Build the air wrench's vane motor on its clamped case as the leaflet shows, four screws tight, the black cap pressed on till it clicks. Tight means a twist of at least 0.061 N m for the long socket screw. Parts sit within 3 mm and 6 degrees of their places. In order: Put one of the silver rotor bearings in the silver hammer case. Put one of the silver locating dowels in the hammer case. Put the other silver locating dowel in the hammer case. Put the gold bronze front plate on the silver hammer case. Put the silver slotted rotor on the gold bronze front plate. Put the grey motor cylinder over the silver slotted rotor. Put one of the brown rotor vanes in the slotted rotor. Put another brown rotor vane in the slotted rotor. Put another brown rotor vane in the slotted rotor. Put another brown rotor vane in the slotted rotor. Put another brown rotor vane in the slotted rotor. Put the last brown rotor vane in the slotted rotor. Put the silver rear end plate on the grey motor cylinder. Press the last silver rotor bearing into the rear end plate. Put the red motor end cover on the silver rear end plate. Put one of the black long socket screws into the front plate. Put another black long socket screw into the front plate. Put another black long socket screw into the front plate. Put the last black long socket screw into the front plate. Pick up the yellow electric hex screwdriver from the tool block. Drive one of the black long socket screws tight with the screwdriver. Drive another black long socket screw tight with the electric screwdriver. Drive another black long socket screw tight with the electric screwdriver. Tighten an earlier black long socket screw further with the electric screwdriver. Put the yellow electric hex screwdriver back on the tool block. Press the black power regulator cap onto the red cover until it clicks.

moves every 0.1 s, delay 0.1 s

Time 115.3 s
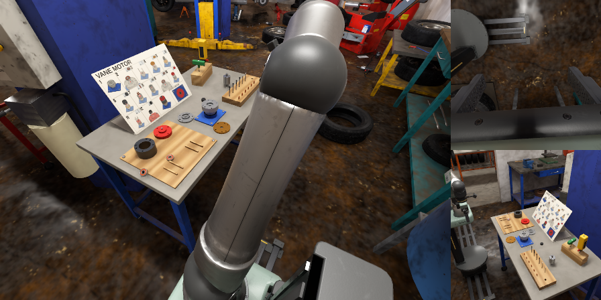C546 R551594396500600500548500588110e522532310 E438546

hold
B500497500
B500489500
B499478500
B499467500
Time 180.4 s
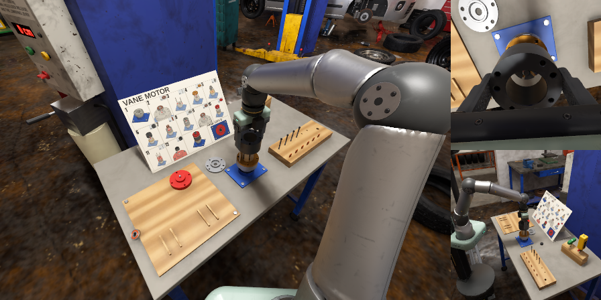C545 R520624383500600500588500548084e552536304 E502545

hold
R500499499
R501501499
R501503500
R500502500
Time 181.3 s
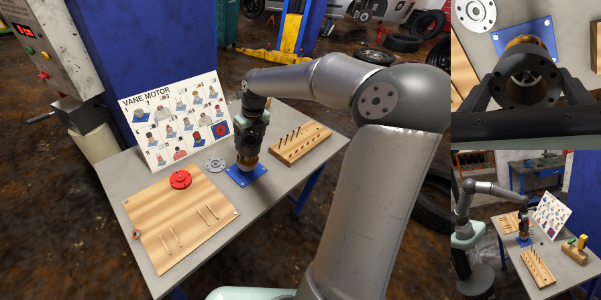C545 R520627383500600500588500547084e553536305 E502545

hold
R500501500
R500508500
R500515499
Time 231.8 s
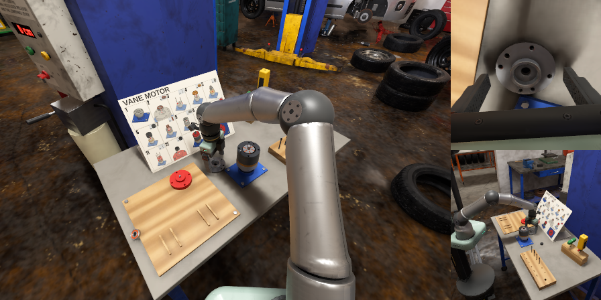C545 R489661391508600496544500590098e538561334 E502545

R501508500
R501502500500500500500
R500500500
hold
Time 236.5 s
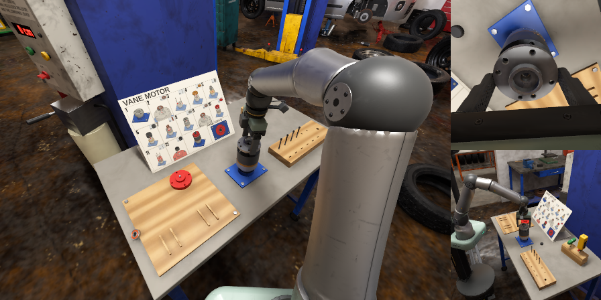C545 R520627383492600498519500402083e541534303 E502545

R500509500
R500507500
R500505500
R500503500
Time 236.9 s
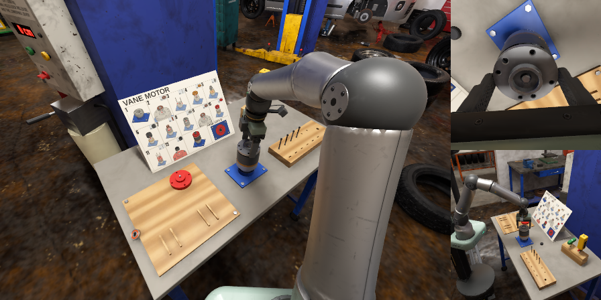C545 R519631383492600498519500402083e541534304 E502545

hold
hold
R500500500500500500510
R500500500500500500508
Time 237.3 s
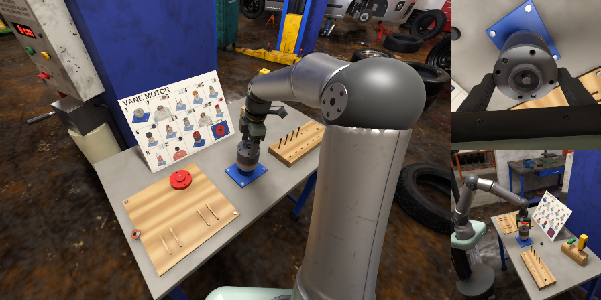C545 R519631383492600499520500402093e541534304 E502545

hold
hold
R500499500
R500496500
R499490499500498500500
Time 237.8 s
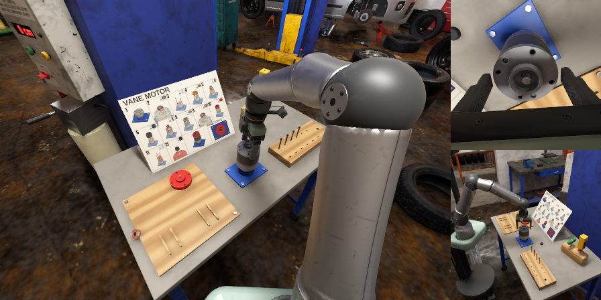C545 R519631383492600499520500402091e541534304 E502545

R494483495500488498500
R487479489499476496460
R474490480498470495460
R464505472498467494460
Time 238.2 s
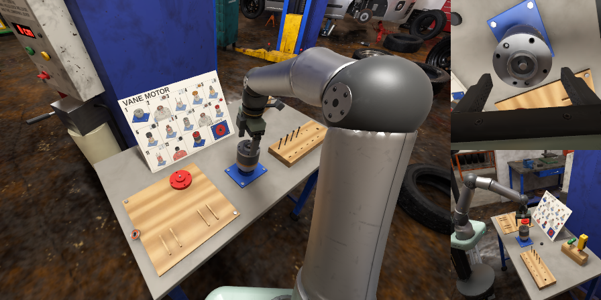C545 R515624380496600496543498410075e538532300 E502545

R458513468498466494485
R458513467498467495500
R458514467498467495500e488500499
R457514468499467494500
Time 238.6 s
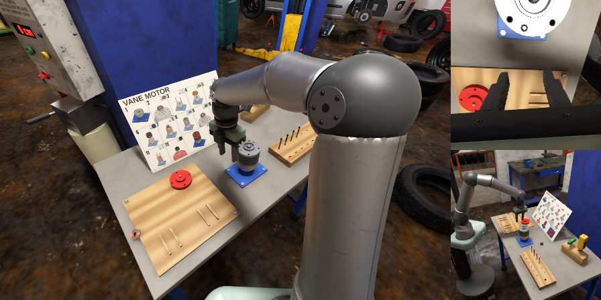C545 R499629367506600494578491438045e533531298 E502545

R457514468499467494500
R456514468498467495500
R457514469498467495500
R457514469498467494500
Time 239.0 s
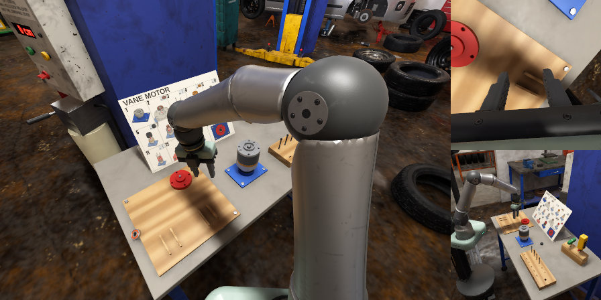C545 R480635353517598498597483485045e526532299 E502545

R456514469498467494500
R456514469498467495500
R456514469498466495500
R456514469499466495500e471516510
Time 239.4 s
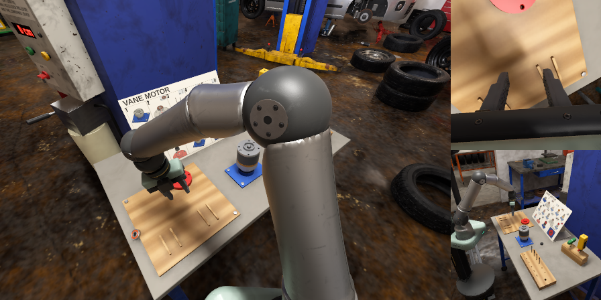C545 R458642337526596508587473542045e511538303 E502545

R455514470499467495500e469518509
R456514470498467494500
R455514469498467494500
R457515471498468495500
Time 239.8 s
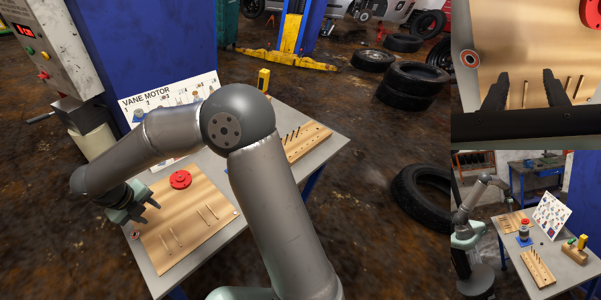C545 R438648324527594520552469580045e496546306 E502545

R470518480499474496500
R485520490499482498500
R495512497499491499500
hold
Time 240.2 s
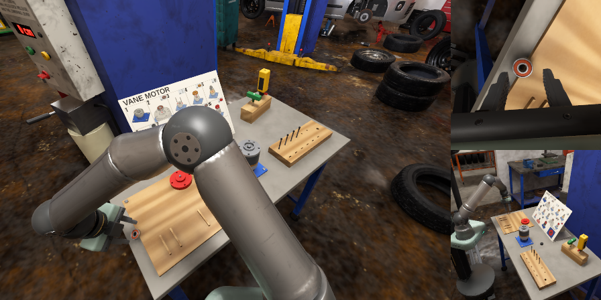C545 R426656316524593527519468593045e488552307 E502545

R500500500
hold
R501501501501500501500
R502506502
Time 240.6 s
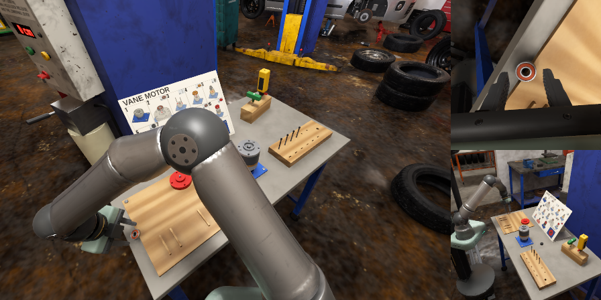C545 R426656316524593527519468593045e488552307 E502545

R503511503502500502500
R503511503
R503507502
R502505501
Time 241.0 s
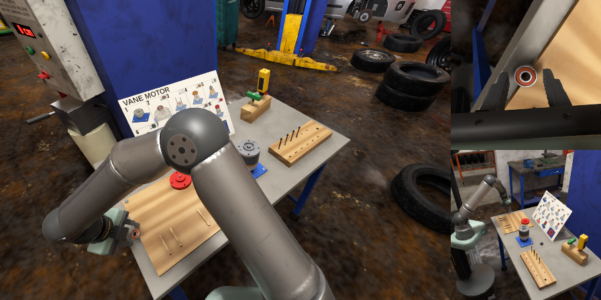C545 R428660318522593529519467592045e488553307 E502545

hold
hold
R500500500500500500460
R500500500500500500460
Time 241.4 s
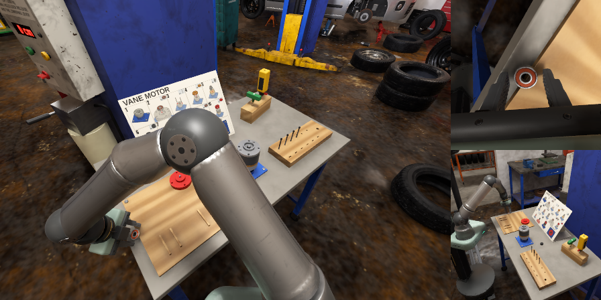C545 R428661318522593529519467592045e488553307 E502545

R500500500500500500460
R500500500500500500490
R500500500500500500490
R500500500500500500490
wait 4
R500495500
R502489502500501500500
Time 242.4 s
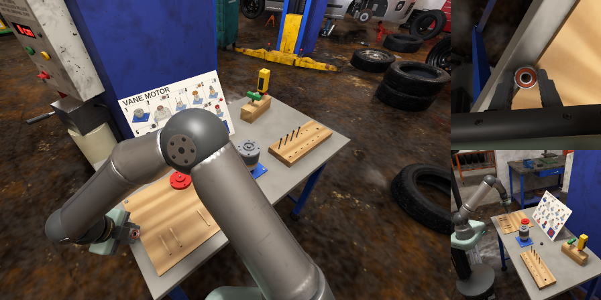C545 R428661317522593529519467592031e488553307 E502545

R512481509500507502500
R525475518500513505500e532479500
R536476525499515506500
R542480530499516506500
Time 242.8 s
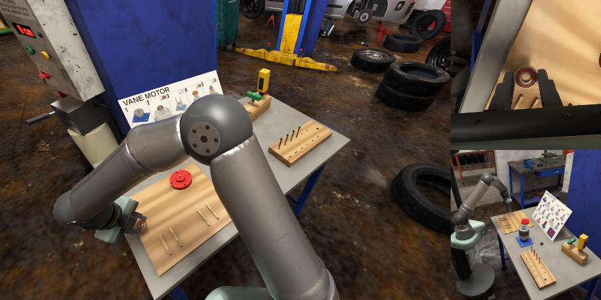C545 R438651325520595525536469588031e500544306 E502545

R544483531499516505500
R545483531499516505500
R545482532499517505500
R545482532500517505500
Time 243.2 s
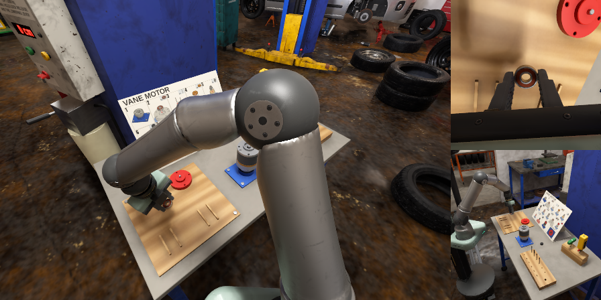C545 R455644337518596520557473578031e514537303 E502545

R544483532500516506500
R544482532499516506500
R545482532499516505500
R544482532500516505500e524494492
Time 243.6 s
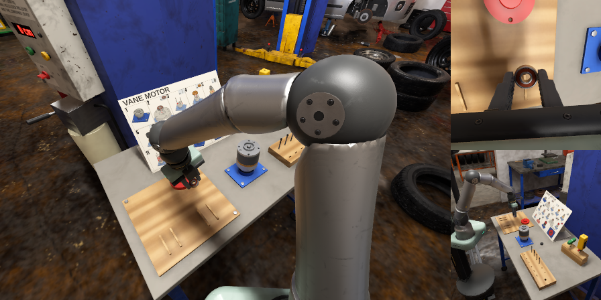C545 R478635353513598514579481559031e530530296 E502545

R544482532500516505500
R544482533500517506500
R543483532499516506500
R544483532499516505500
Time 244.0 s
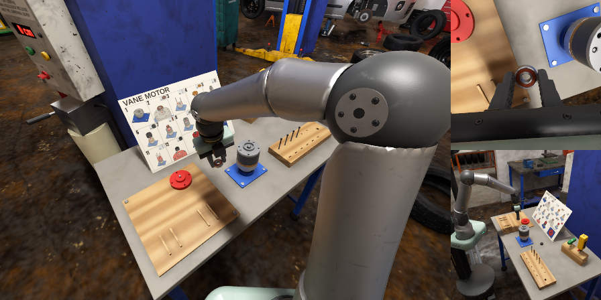C545 R498627367507599511592489537031e539529294 E502545

R544483532500516505500
R543484532500516505500
R536493527500516505500
R527502520500514505500
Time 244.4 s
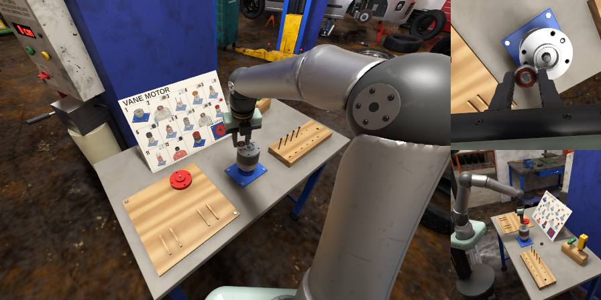C545 R516621381502600509599497513031e545531296 E502545

R515507510500508503500
R505508504
R499505500
hold
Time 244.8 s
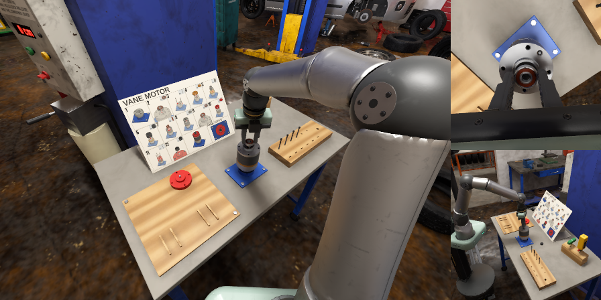C545 R520624383500600509600500506031e547532299 E502545

hold
hold
R500502500
R501504500
R501505500
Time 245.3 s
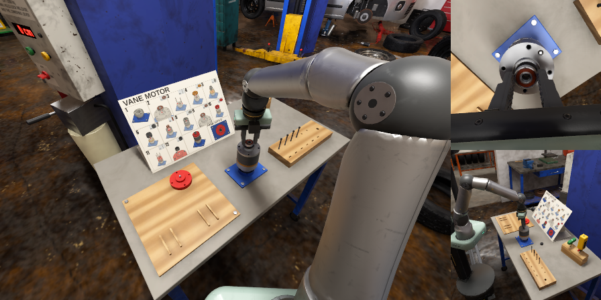C545 R520624383500600509600500506031e547532299 E502545

R500506499
R500506499
R500505500
R500504500
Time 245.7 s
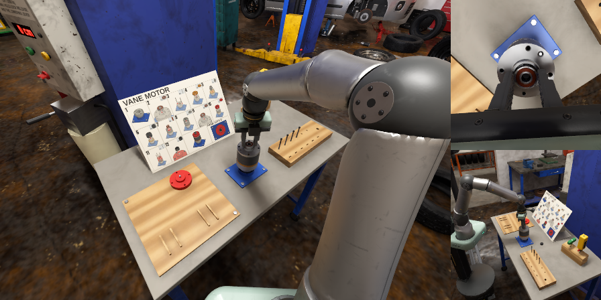C545 R520627383500600509600500506031e547532299 E502545

hold
hold
hold
R500501499500500500510
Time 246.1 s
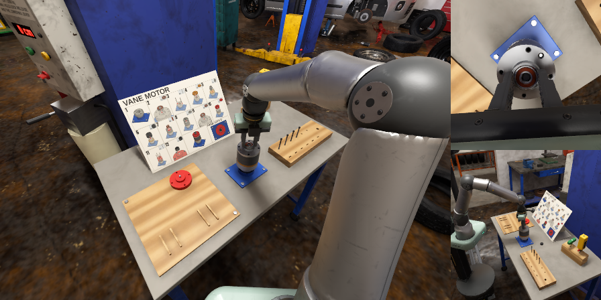C545 R520627384500600509600500506031e547532300 E502545

R500501499500500500508
hold
hold
hold
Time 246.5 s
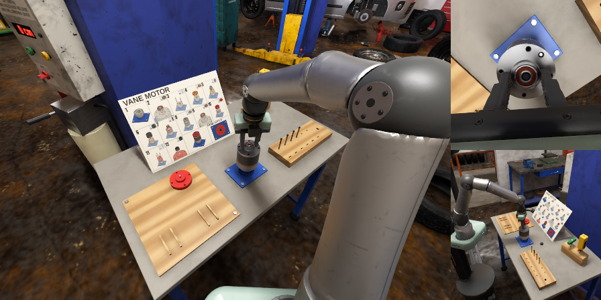C545 R520627383500600509600500506039e547532300 E502545

hold
R500495500
R500490500499500500461
R501492497495500500500
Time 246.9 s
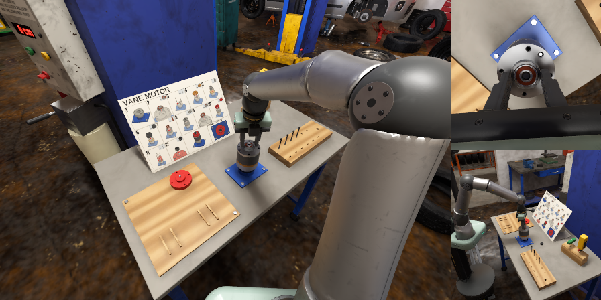C545 R520626383500600509600500506025e547532299 E502545

R502498496491500500500
R501500498493500500500
R500500499
R500504499
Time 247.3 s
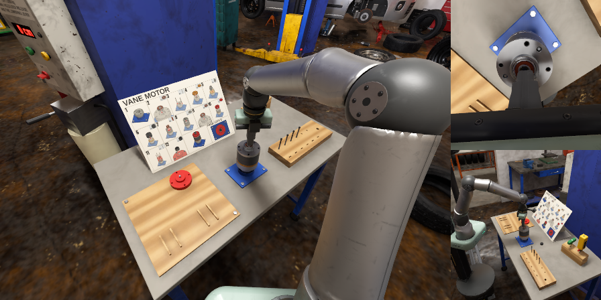C545 R520625382500600500600500506000e548534302 E502545

R500508500
R500509500
R500508500
hold
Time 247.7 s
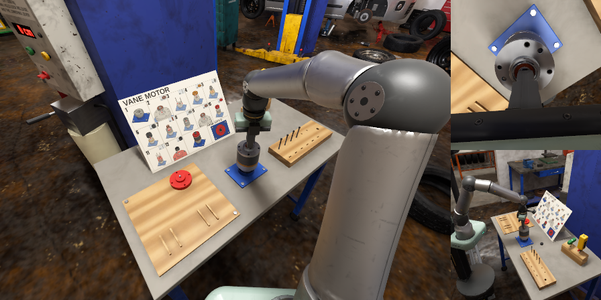C545 R520628382500600500600500506000e548534303 E502545

hold
R500497500
R500491500500500500540
R500489500500500500540
R500492500500500500537
